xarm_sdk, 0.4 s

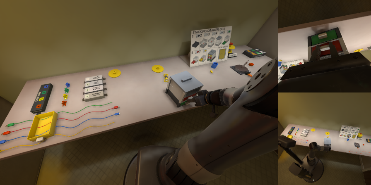R 432 -128 81, 51 30 -81, -50 86 0, 31. Base. Camera 16 160 613, 64 6 -77, 9 -100 0
arm.set_servo_cartesian([432.2, -127.6, 80.7, 179.7, 36.2, -149.9])
arm.set_gripper_position(239)
base.move(0.0, 0.0, 0.0)

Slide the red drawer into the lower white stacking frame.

arm.set_servo_cartesian([438.2, -123.4, 79.2, 179.7, 36.3, -149.3])
arm.set_gripper_position(347)
base.move(0.1, -0.1, 0.0)
